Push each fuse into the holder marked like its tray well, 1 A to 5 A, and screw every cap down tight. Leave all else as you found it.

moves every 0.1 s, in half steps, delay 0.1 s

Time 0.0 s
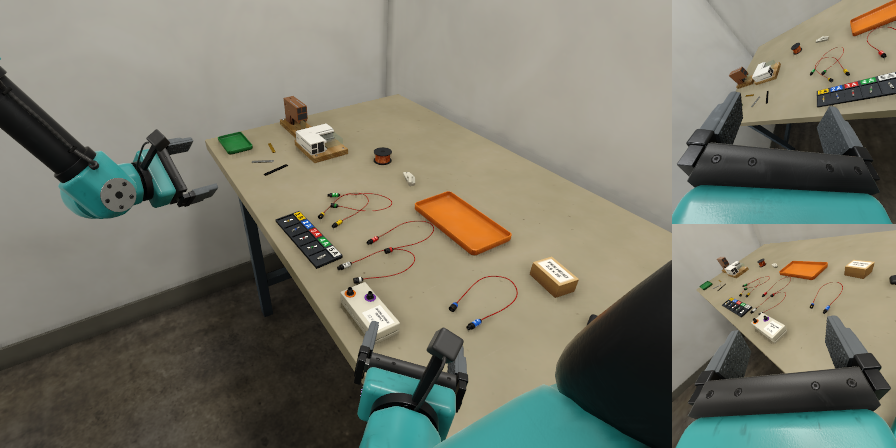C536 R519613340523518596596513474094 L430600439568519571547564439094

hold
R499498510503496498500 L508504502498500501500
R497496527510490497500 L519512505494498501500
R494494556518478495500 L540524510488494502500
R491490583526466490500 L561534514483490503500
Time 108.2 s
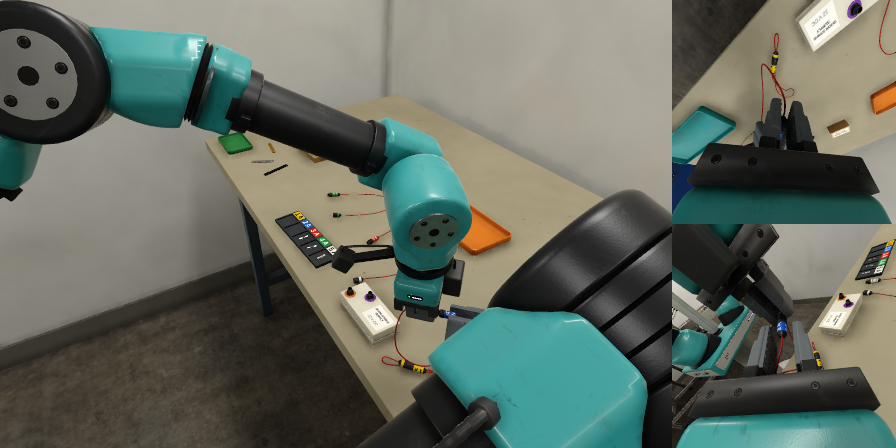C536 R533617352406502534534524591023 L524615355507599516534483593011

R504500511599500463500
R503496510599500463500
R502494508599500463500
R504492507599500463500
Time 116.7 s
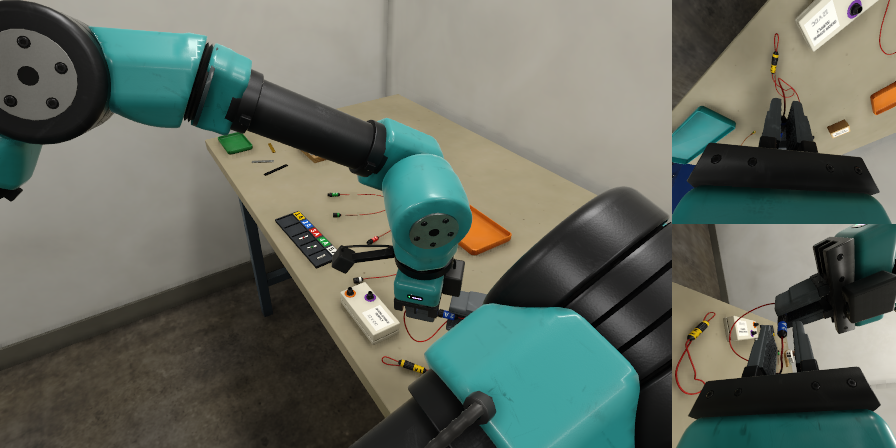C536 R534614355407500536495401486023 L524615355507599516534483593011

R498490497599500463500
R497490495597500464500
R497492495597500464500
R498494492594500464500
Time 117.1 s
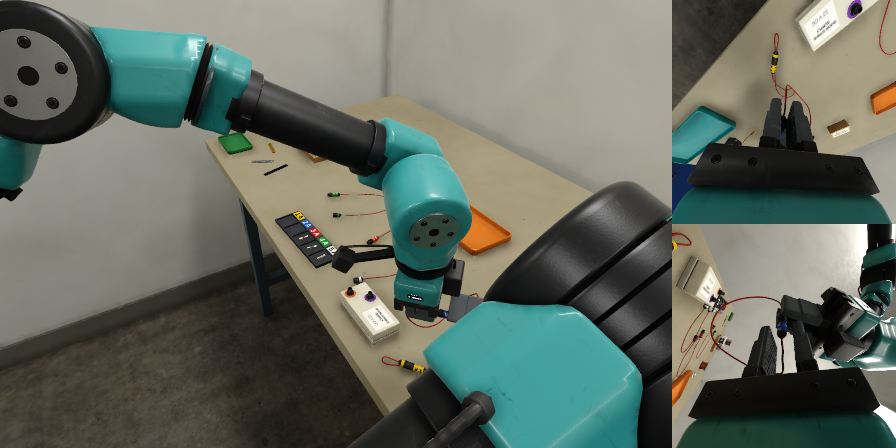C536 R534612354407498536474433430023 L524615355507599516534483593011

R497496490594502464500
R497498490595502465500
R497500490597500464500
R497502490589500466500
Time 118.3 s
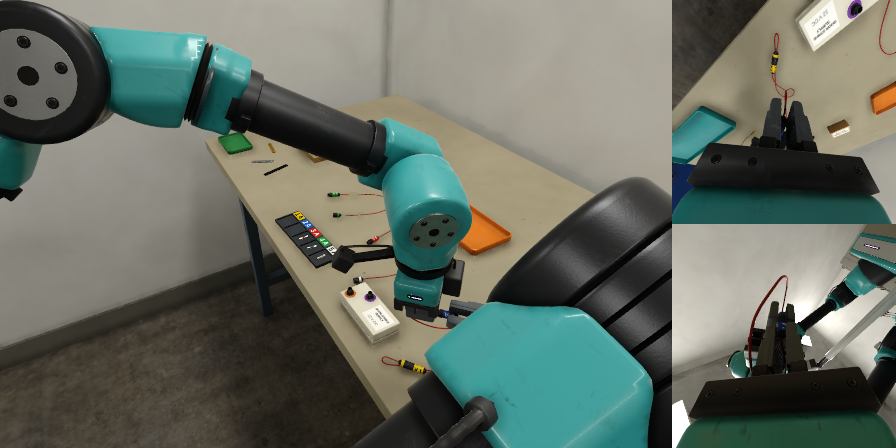C536 R532612351406498534470552420009 L524615355507599516534483593011

R502498503466500512500
R501498506437500523500
R502498508419500531500
R503500510409500535500
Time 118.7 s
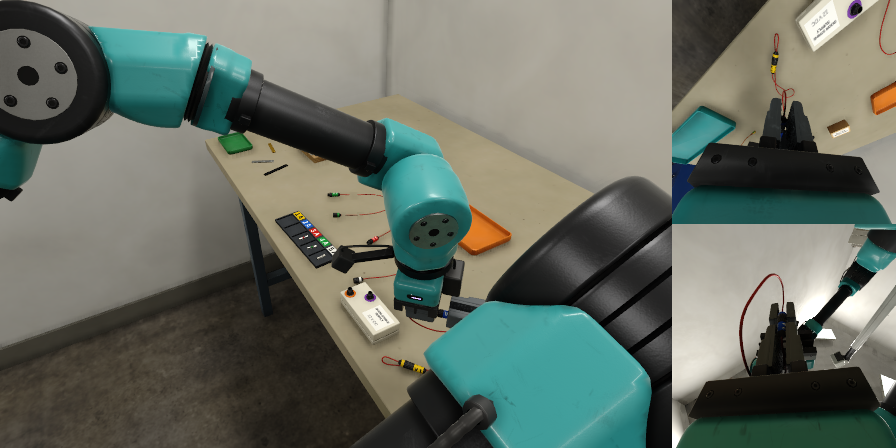C536 R533611352406498535466519408009 L524615355507599516534483593011

R503502510407500534500
R503502510407500534500
R503504510406500536500
R502508508406500536500
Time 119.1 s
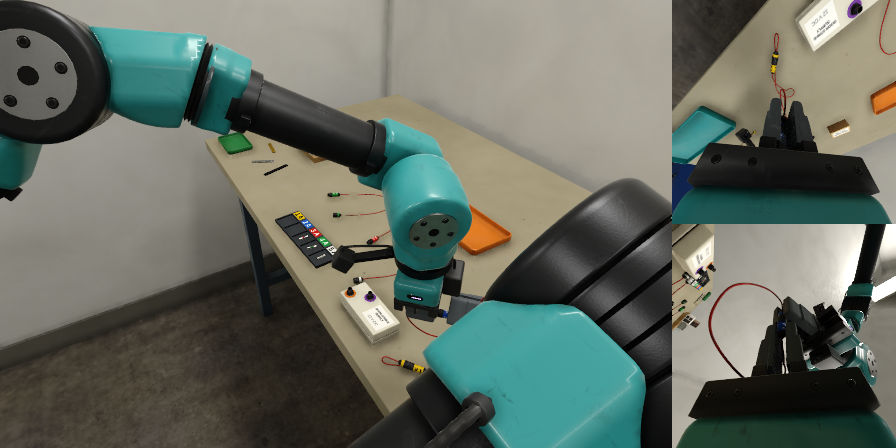C536 R534612354407499536473438427009 L524615355507598516534483593011

R503508505405500535500
R502510503403500536500
R502510503401500537500
R501510502401500537500
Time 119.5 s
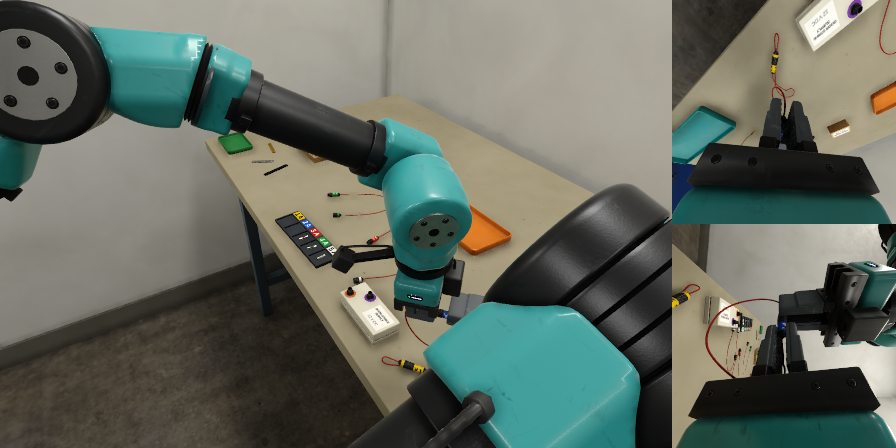C536 R534614355407500536493402481009 L524615355507599516534483593011

R499510498403500536500
R498510497401500537500
R498510497400500538500
R499508494401500537500
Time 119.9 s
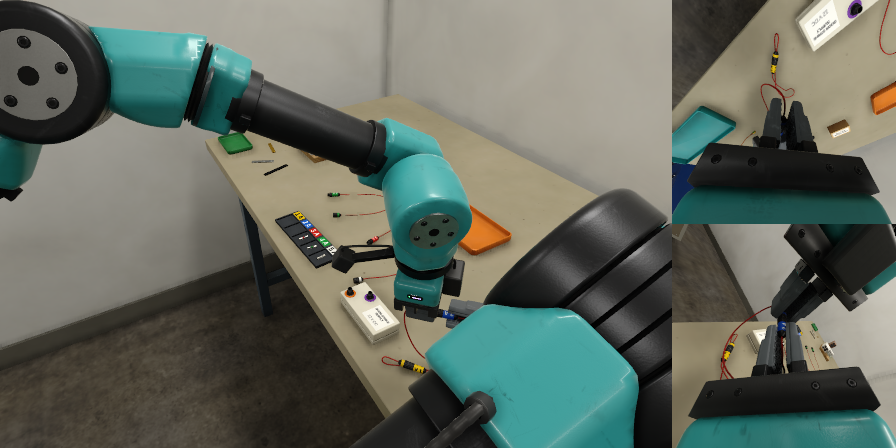C536 R534616355407501536520418553009 L524615355507599516534483593011

R498506492401500537500
R497504490400500538500
R497502490401500537500
R497500490401500537500
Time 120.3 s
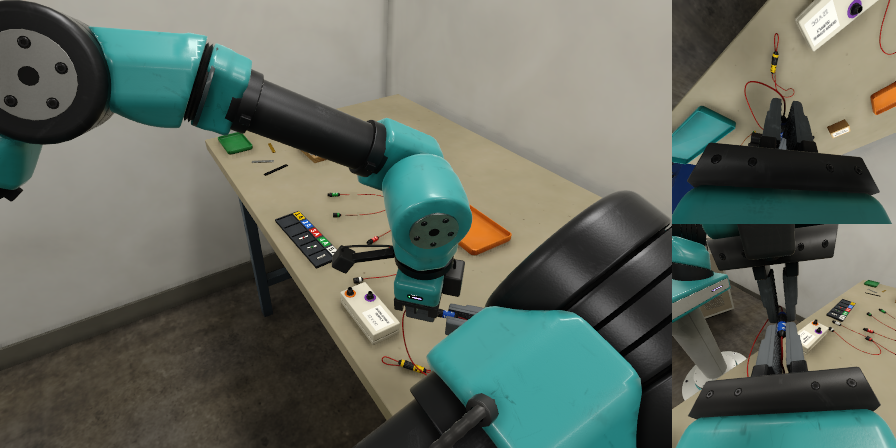C536 R533617353406501535534484593009 L524615355507599515534483593011

R497498490401500537500
R497496490400500538500
R498494492401500537500
R496494493401500537500
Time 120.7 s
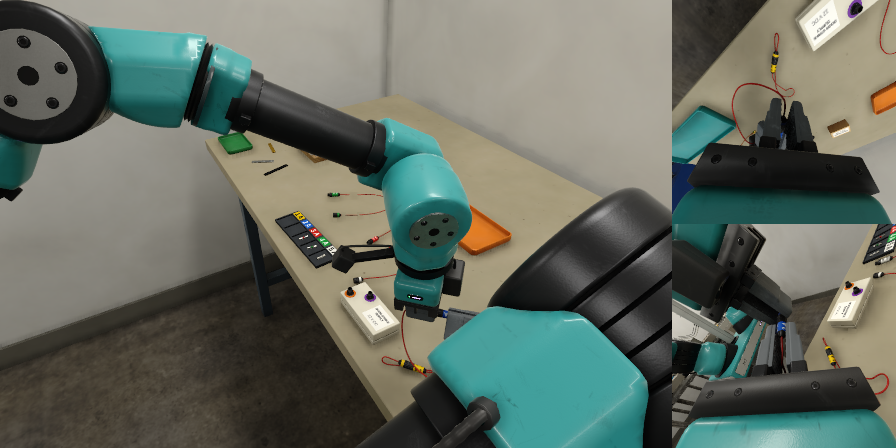C536 R532616351406501534525568569009 L524615355507599515534483593011

R497492495403500536500
R498490497401500537500
R499490498404500537500
R500490500406500536500
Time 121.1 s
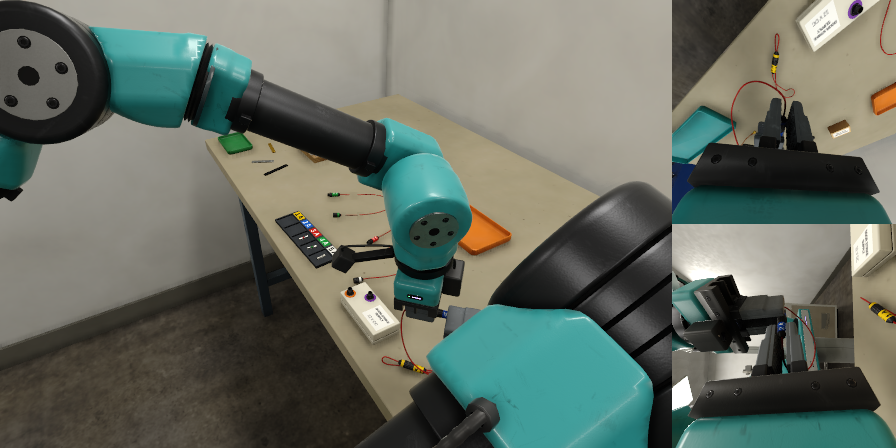C536 R532614350406500533501600504009 L524615355507599515534483593011

R501490502413498533500 L500500500502500499500
R501492502434498525500
R501496502457500517500
R501498502479500507500
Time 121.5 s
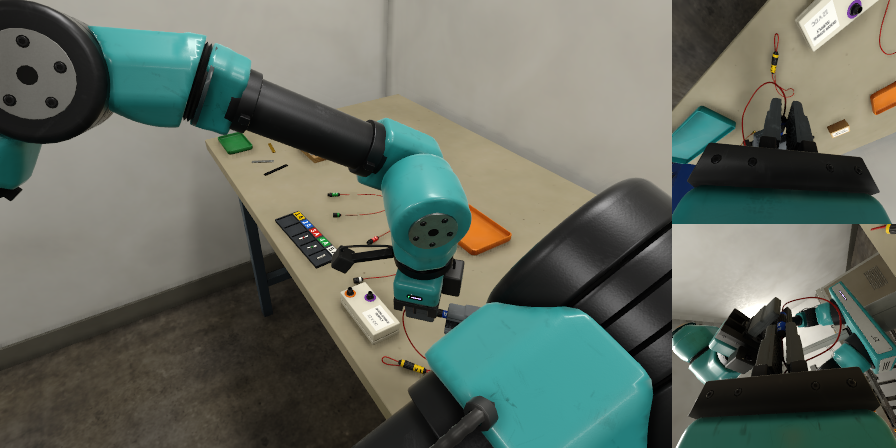C536 R532613350406499533484589457009 L524615355507598516534483593011

hold
hold
R500500500500502500513
hold
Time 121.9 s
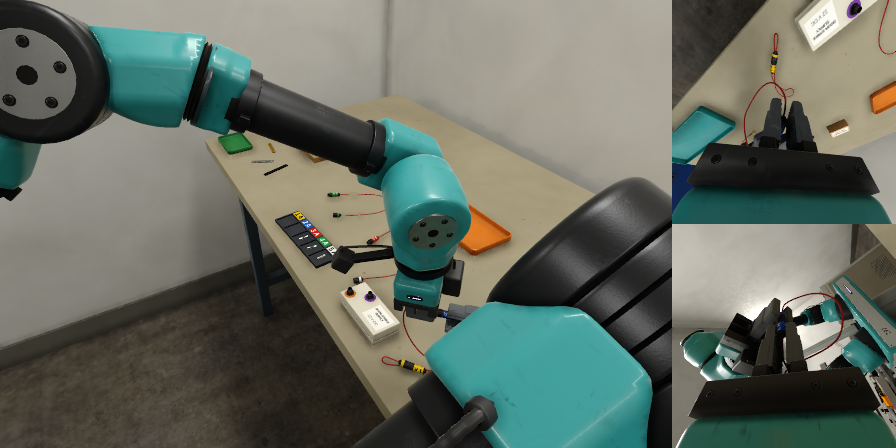C536 R532613350406499533482586452011 L524615355508598516534482592011

hold
hold
hold
R499502498521500493500
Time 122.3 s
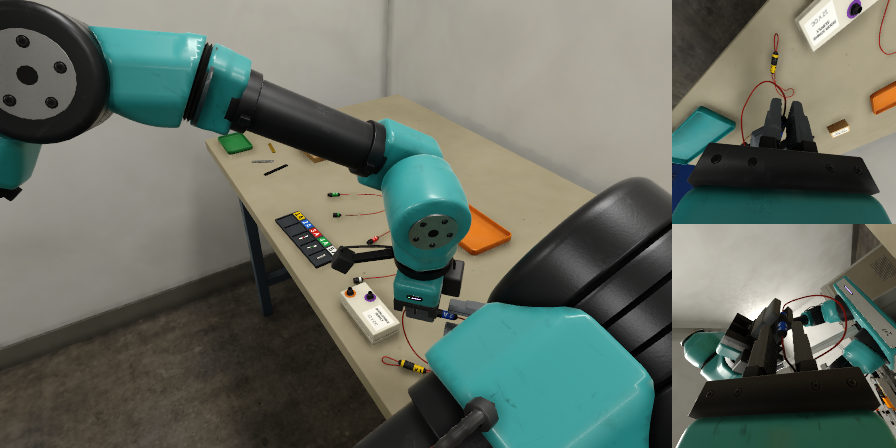C536 R532613350406499534482586452022 L524615355508598516534482593011

R499506498551500481500
R501508497572500473500
R501508497585500468500
R502510499592500464500
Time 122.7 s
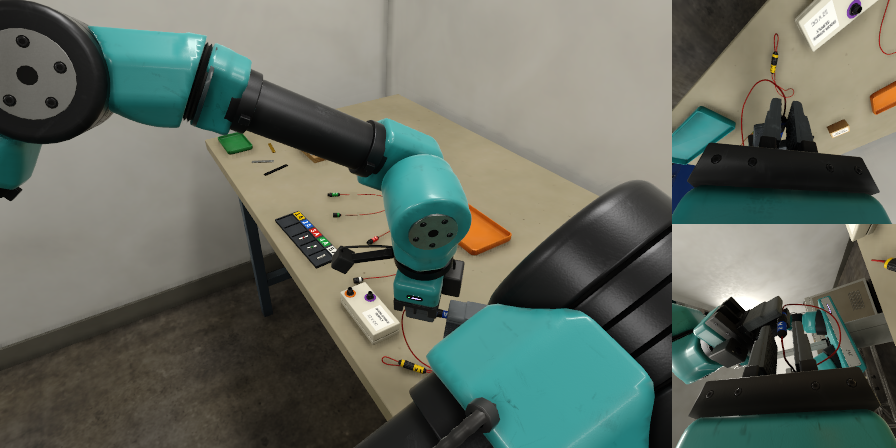C536 R532614350406500533496600491022 L524615355508598516534482593011

R504510503596500463500
R508510502599500463500
R511510503599500463500
R511508503597500464500
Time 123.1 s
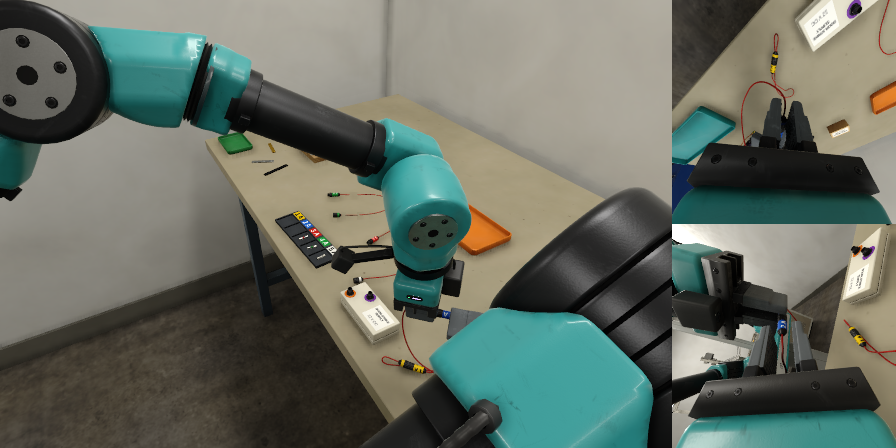C536 R534616350406501534525570567022 L524615355508598516534482593011

R515506503599500463500
R522504502599500463500
R526500502600500462500
R528498501594500464500
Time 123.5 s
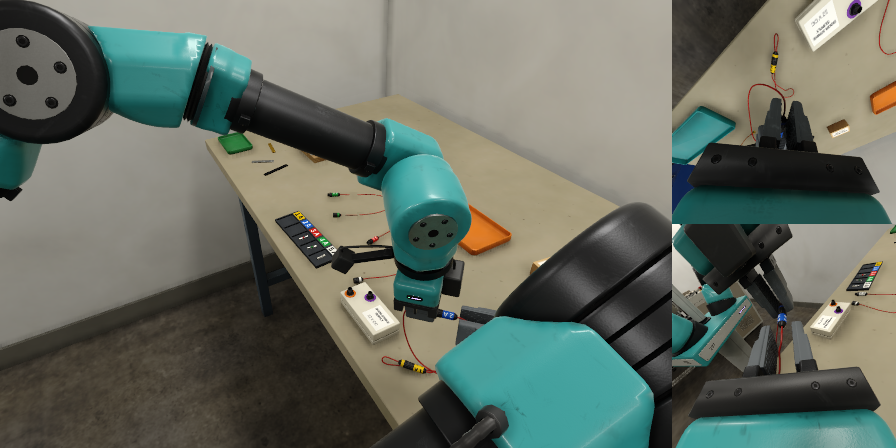C536 R537617351406502534534508594022 L524615355508598516534482593011

R522500499570500474500
R515500498542500486500 L500502504
R512500498517502493500 L499508514498500501500
R518500495503500498500 L495516528495500503500
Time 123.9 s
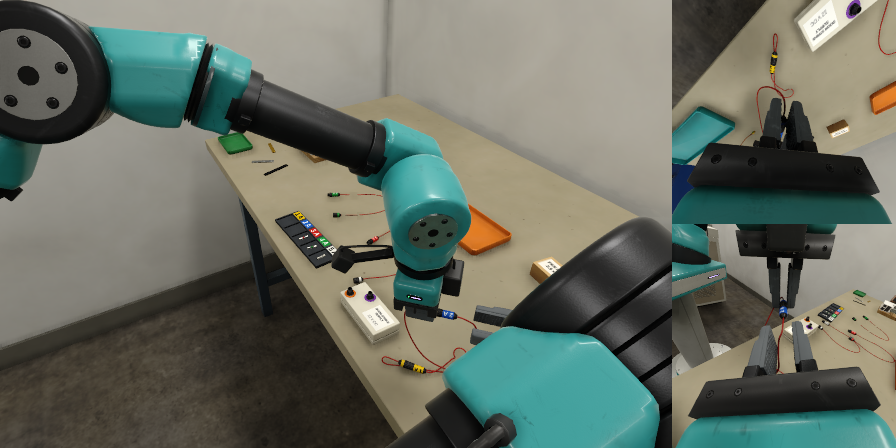C536 R542617350406501535532460586022 L524616356507598516534483593011

R525500491 L492530551491500505500
R528500489 L489542570490500506500
R525500491 L488548582487500505500
R516500496 L488550582487500505500
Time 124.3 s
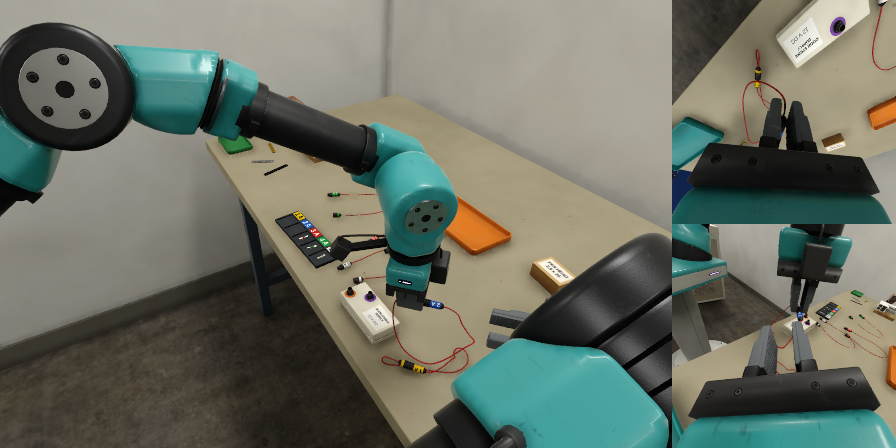C536 R547617348406502535531459586022 L522623368504600509534490593011

R506500499 L487556576488500502500
R502500499 L491558558491500500500
L496562539496500500500
L499562519498500501500
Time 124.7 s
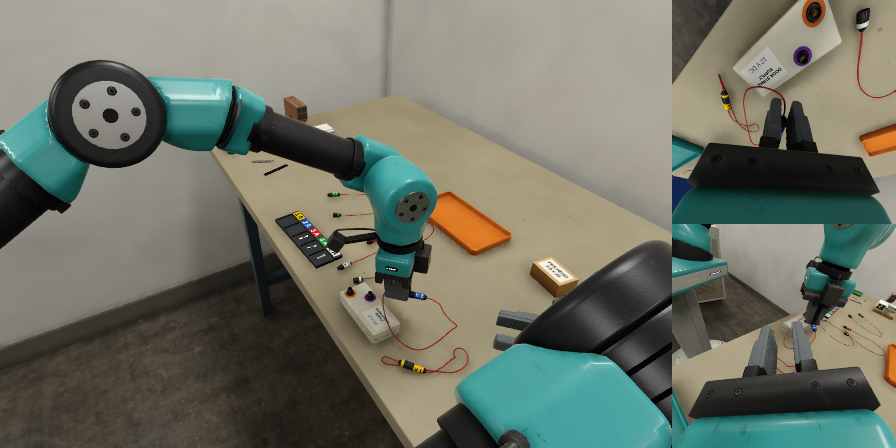C536 R548617348406502535531459586022 L520637383502600500534500594011

L499558507
L501550502
L502540499
L502546499
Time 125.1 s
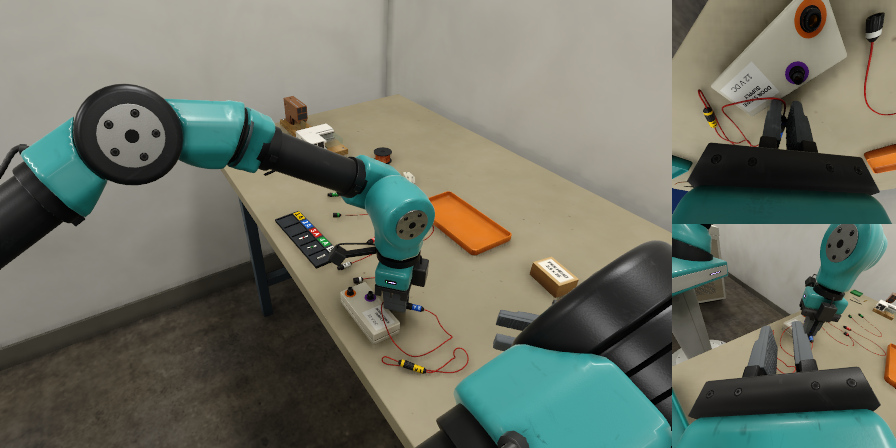C536 R548617348406502535531459586022 L520643385500600499534501594011

L500550500
L499552498
hold
hold
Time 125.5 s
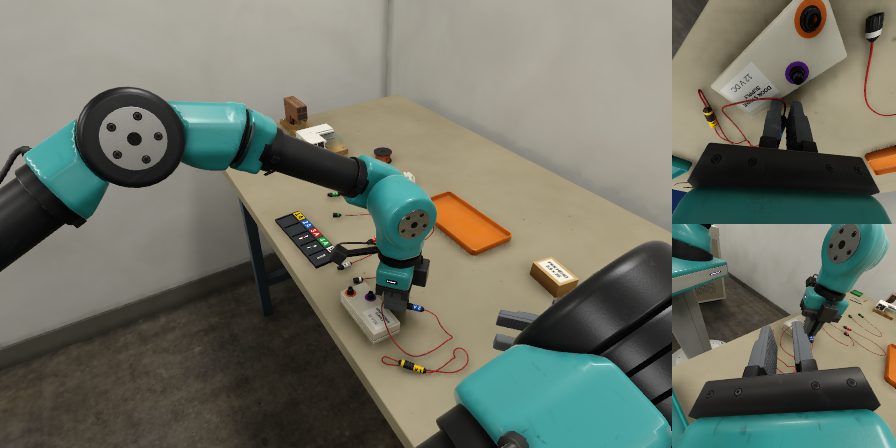C536 R548617348406502535531459586022 L520643385499600499534501594011

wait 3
R501502502
hold
hold
L502544499
L502534499
L502518499
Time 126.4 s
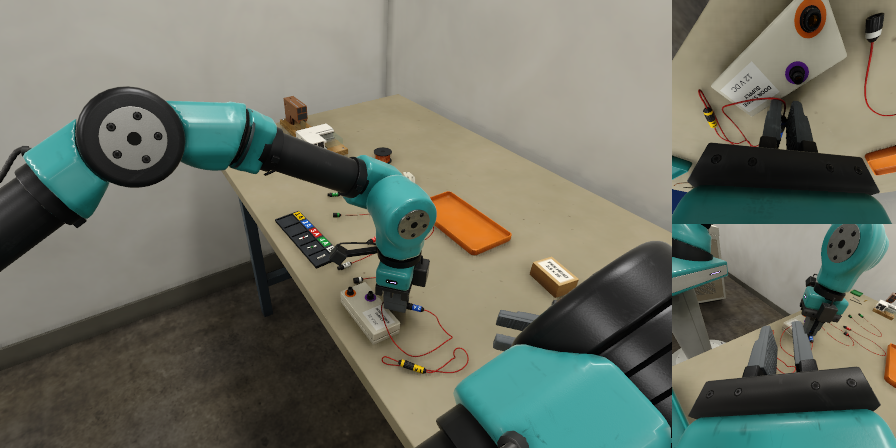C536 R548617348406502535531459586022 L520643385499600499534501594011

L506502499
L517490502
L527484503
L531494503
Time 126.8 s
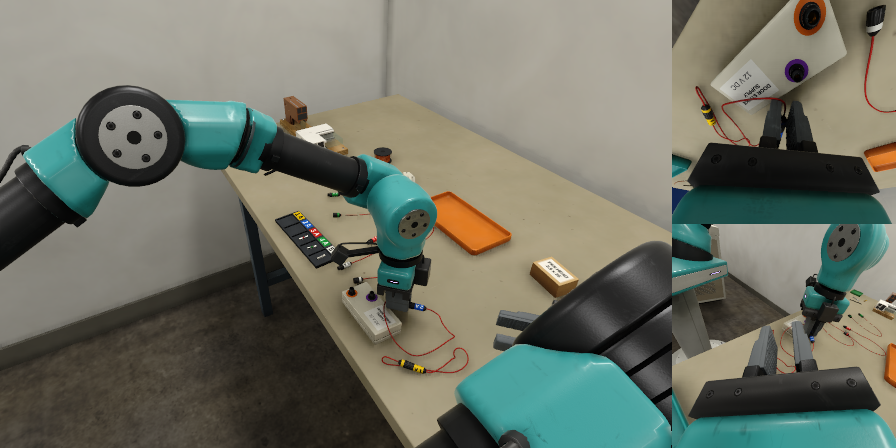C536 R548617348406502535531459586022 L522642385501600500534500594011

L531510503
L522524502
L513530502
L505530502
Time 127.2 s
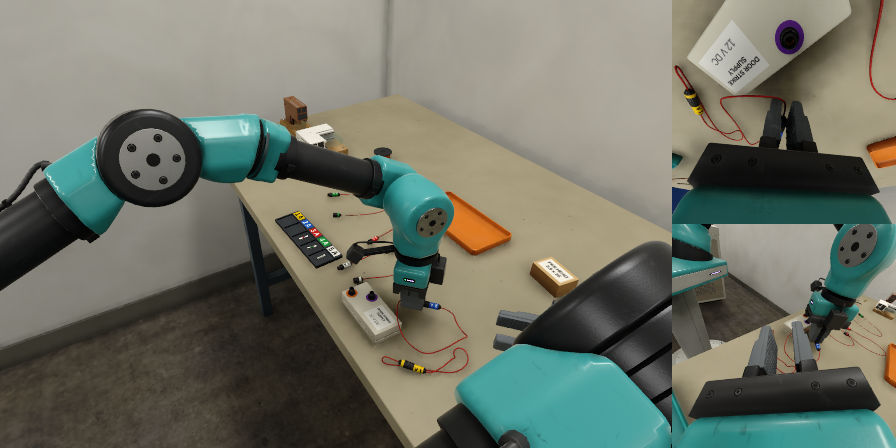C536 R548617348406502535531459586022 L528644385501600500534500594011

L501524502
L500516500
L500508500
hold
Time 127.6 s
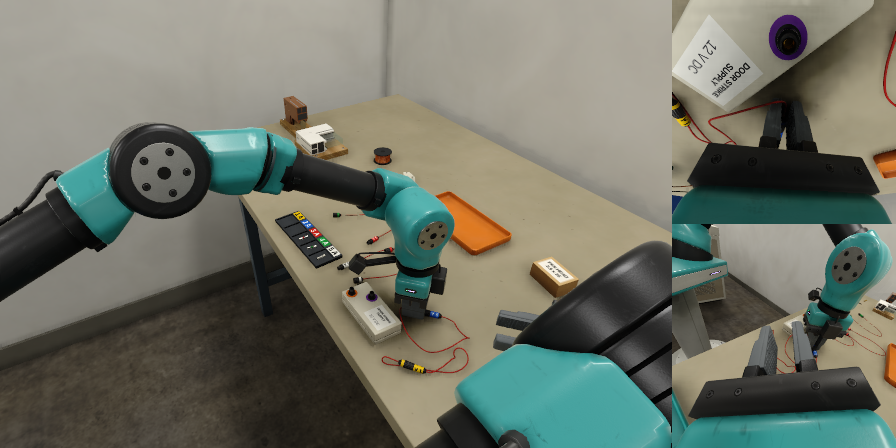C536 R548617348406502535531459586022 L528650386502600500534500594011

hold
hold
hold
L500500500500500500513
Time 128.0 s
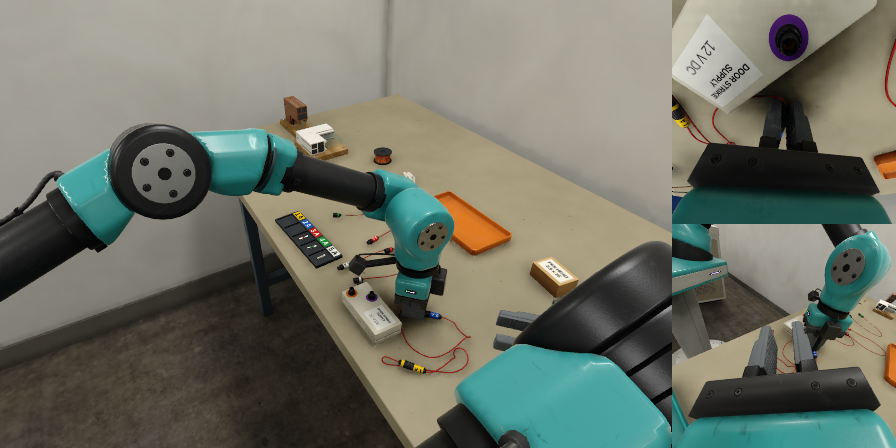C536 R548617348406502535531459586022 L528650386502600500534500594011

hold
hold
hold
hold
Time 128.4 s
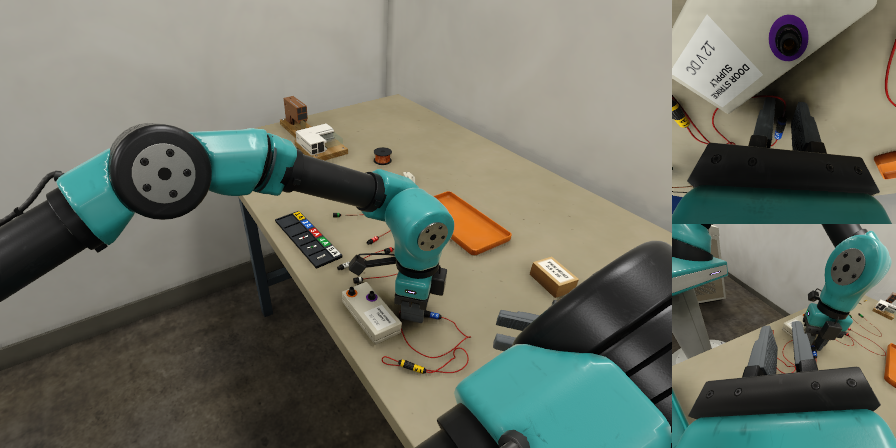C536 R548617348406502535531459586022 L528650386502600500534500594024

L500492500
L500482500
L498466501
L497456504504502500500
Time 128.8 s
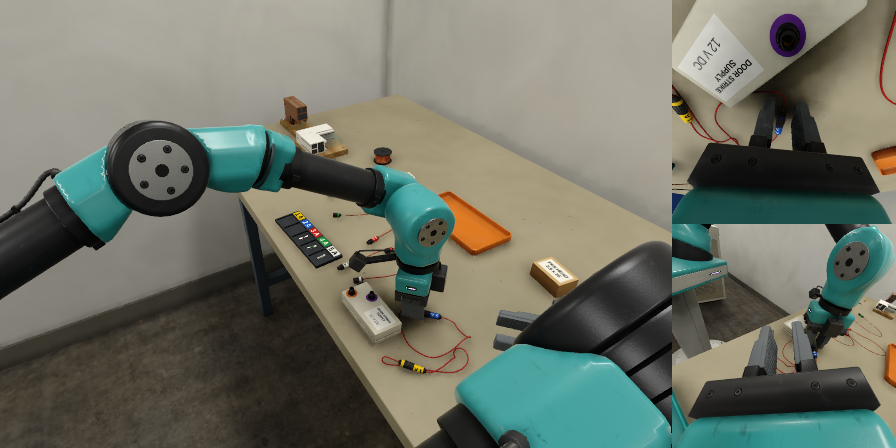C536 R548617348406502535531459586022 L528647386502600500534500594024

L495454516514512501500
L491460528525522500500
L487470542537530500500
R501500502 L484476550547540501500
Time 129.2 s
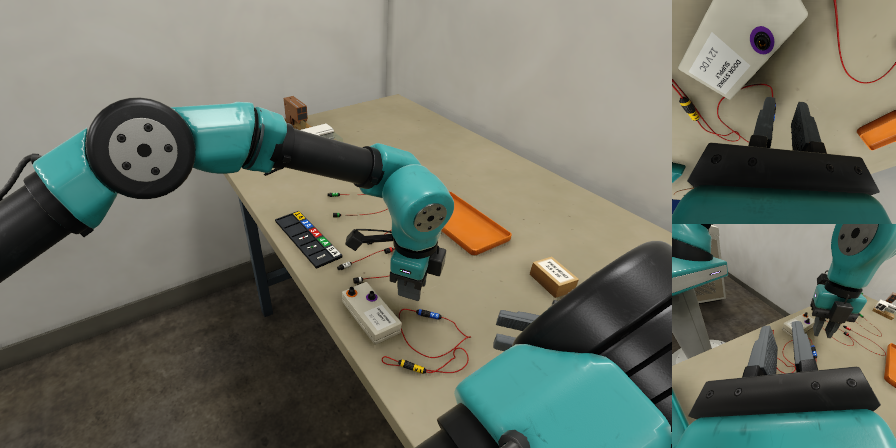C536 R548617348406502535531459586022 L527638390503599513545487588024

R495502512502500499500 L485482554549546502500
R488506527506500499500 L485484554548548503505
R476510552510500497500 L486486556547550506500
R468514575514500497512 L485490554543550508500
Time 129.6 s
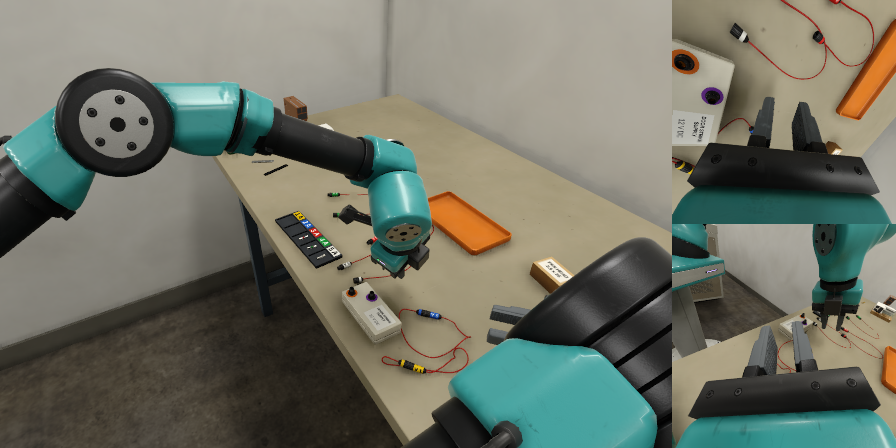C536 R546618354406501535531456584022 L523634404513587548575459553029

R460516593518498495500 L485492554543552511500
R459520599519500494500 L484496553541552512500
R456520602521500493500 L484498553539554513500
R457520600521502493500 L485502552537556514500
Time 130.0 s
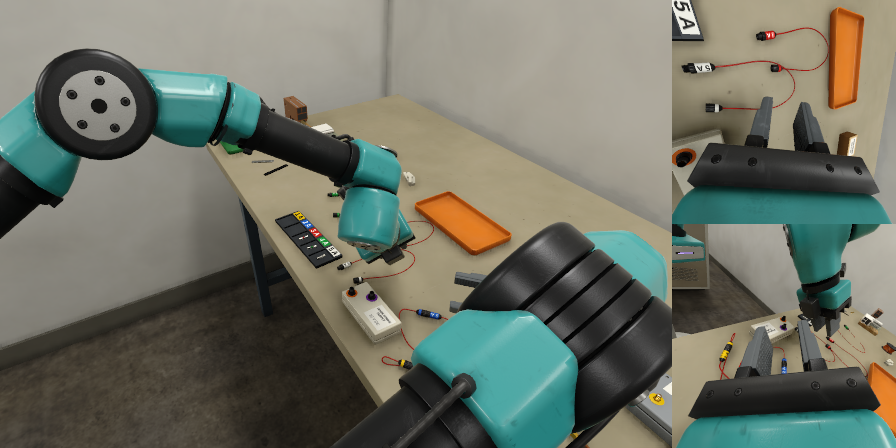C536 R538622373406500534528444578034 L520632414528573563589456511029

R460518596521502493500 L486508549534556515500
R465518588519502494500 L484510550533556518500
R474514567513502495500 L483514551534556520500
R484508541510502497500 L483516548532554521500
